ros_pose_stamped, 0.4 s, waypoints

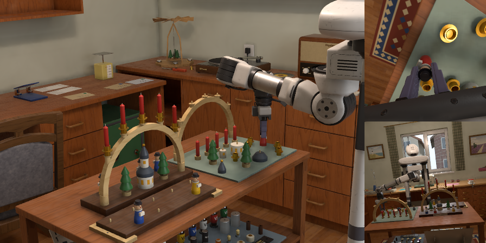R 620 -407 57, 0 0 -100, -49 87 0, 23. Base. Camera -143 1484 706, 50 -82 -28, -86 -51 -3
pose: {position: {x: 0.6196, y: -0.4068, z: 0.0570}, orientation: {x: 0.256, y: -0.967, z: -0.002, w: 0.001}}
gripper: {position: 0.0232}
base: {forward: 0.0000, left: 0.0000, turn_left: 0.000}

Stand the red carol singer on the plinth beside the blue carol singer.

pose: {position: {x: 0.6194, y: -0.4048, z: 0.0685}, orientation: {x: 0.254, y: -0.967, z: -0.002, w: 0.001}}
gripper: {position: 0.0000}
base: {forward: 0.0001, left: 0.0000, turn_left: 0.000}
